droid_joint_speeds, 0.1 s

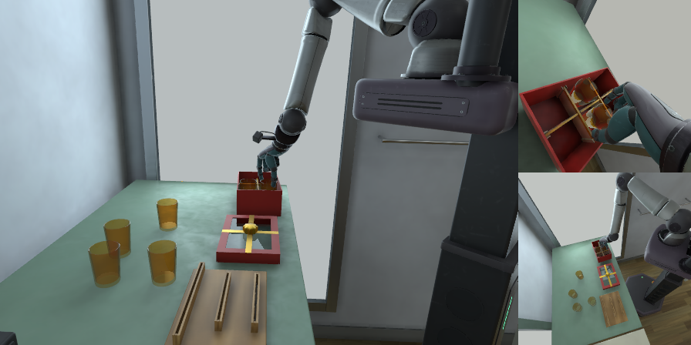R joints 10 72 16 107 29 -41 -28, 523 17 888, -1 -4 -100, 98 -21 0, 40, tips 14 9 124, 15 84 126, 6 44 64, -10 42 57, -22 41 51. Torso joints 909. Base. Camera -215 745 1210, 70 -66 -28, -68 -74 3

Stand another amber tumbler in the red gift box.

[-0.09, -0.42, 0.01, 0.24, 0.23, 0.14, -0.09, 0.46, 0.000, -0.016, 0.000, 0.000, 0.012, 0.000, 0.000, 0.000, 0.015, 0.000, 0.002, 0.009, 0.000, 0.000, 0.000, 0.000, 0.000, 0.000, 0.00]
